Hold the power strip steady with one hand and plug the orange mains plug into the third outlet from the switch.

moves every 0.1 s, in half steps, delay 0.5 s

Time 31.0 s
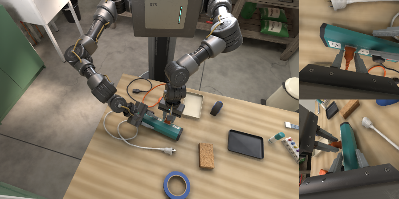C559 R501702343577562485457532416042e411653404 L518704348495599488410501544045e567611392

R498496501 L500496500
R489482500 L501482502
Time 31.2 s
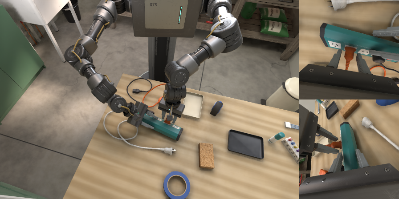C559 R501702343577562485457532416044e411653404 L518704348495599488410501544045e567611392

R478462500 L501460504
R460436502 L505432507
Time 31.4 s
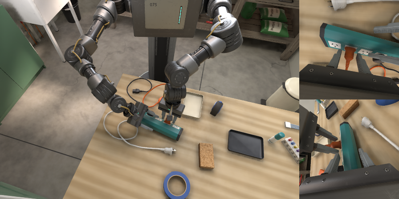C559 R501703343576563485457532416066e411653404 L518704348495599488410501544045e567611391

R447416507 L504412511
R438408511 L506404515
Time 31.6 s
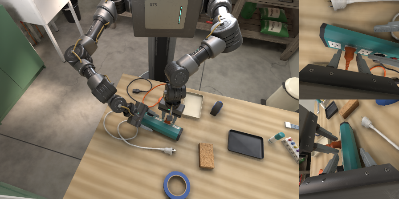C559 R501702343576563484457532416066e411653404 L518704348495599488410501544045e567611391

R439418514 L505408513
R447434513 L505424509
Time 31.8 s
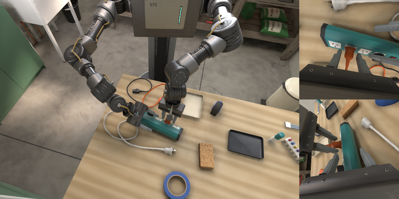C559 R499700343576563484457532416066e410651405 L518701348495599488410501544045e568609392

R459450511 L504444505
R477474507 L501470504
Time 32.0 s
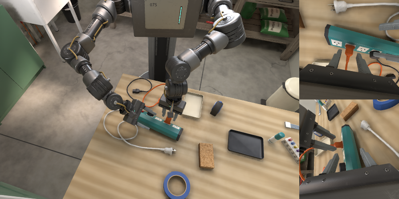C559 R494692343576563484456532416066e406647406 L519693349495599488410501544045e569604393

hold
hold
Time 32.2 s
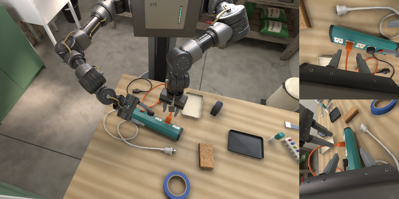C559 R490686344576563484456532416066e403644407 L519686350495599488410501544045e570601394

hold
hold
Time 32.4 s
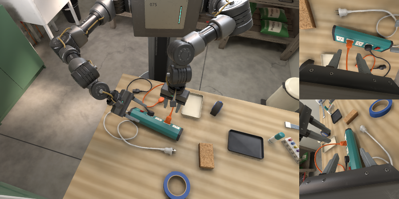C559 R484679346576563484456532416066e398639410 L519678351495599488410501544045e571594396

hold
L501500502
